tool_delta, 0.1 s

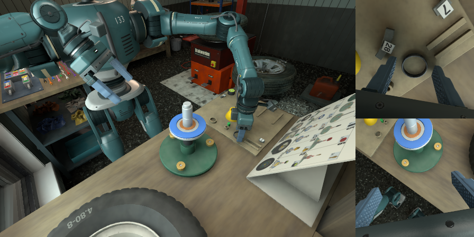R -173 235 418, 54 84 -2, -5 1 -100, 110. L 220 498 465, 0 100 0, -23 0 -97, 57. Base. Camera 526, -4 66 75, 100 6 0

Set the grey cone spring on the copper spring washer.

R500500500 L499500505 B500500500
